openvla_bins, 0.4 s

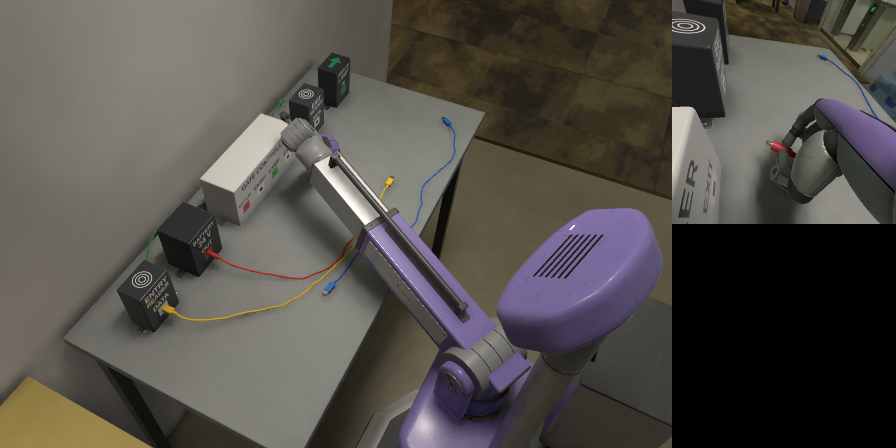R -53 -183 1615, -26 38 89, 86 -33 39, 0, tips 18 37 105, 19 56 103, 7 33 70, -8 29 64, -17 31 57. Base. Camera 1156, 0 -65 -76

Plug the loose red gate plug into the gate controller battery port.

84 179 89 129 97 92 0 129 129 127 128 129 129 128 128 127 128 128 128 128 128 128 128 128 128
